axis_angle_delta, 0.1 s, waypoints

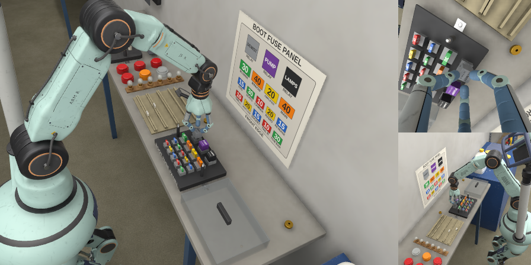R 484 66 972, 1 0 -100, 100 -1 1, 23, tips 0 -19 146, 16 9 146, -19 11 146. Base. Camera 61 -675 1753, 37 63 -69, 89 -44 7

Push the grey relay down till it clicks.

position: 0.0 0.0 -0.1; rotation: -0.87 -0.35 0.34 0.3; gripper: 1.6; thumb: 0.0 0.4 0.0; index: -0.4 -0.3 0.0; middle: 0.2 -0.1 0.0
base: 0.0 0.0 0.0
